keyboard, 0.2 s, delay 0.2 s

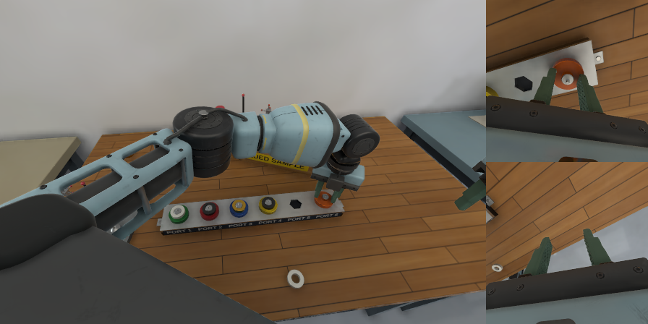R 474 340 216, 1 100 -1, 98 -1 -20, 51. L 234 463 328, 1 100 -1, 92 -1 -40, 34. Base. Head 24 45. Camera 518, 0 71 71, 100 0 0

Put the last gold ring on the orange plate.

L> a27 r22 w9 q3 z24
